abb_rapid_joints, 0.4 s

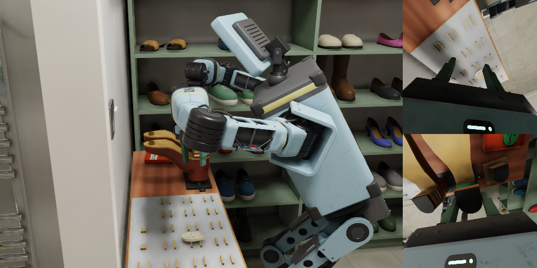R joints 129 37 -79 113 -78 102 -117, 443 -140 219, 1 -1 -100, 27 -96 1, 51. L joints 140 45 -96 124 -71 94 -42, 390 189 188, -9 8 -99, -86 50 11, 63. Torso joints 363. Base. Camera 170 1432 723, 15 -93 -33, -99 -16 0
T_ROB_R: MoveAbsJ [128.6,36.7,-79.4,113.2,-78.0,101.8,-117.4], vmax, fine, tool0;
T_ROB_R: g_MoveTo 50.9;
T_ROB_L: MoveAbsJ [139.6,45.2,-96.3,123.8,-70.5,94.1,-42.4], vmax, fine, tool0;
T_ROB_L: g_MoveTo 63.2;
Set_torso [363.0];
Set_base [0.0,0.0,0.0];

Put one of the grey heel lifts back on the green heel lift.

T_ROB_R: MoveAbsJ [126.9,36.2,-80.2,115.1,-79.4,100.4,-116.3], vmax, fine, tool0;
T_ROB_R: g_MoveTo 41.1;
T_ROB_L: MoveAbsJ [133.5,59.5,-100.0,130.1,-81.8,95.8,-64.5], vmax, fine, tool0;
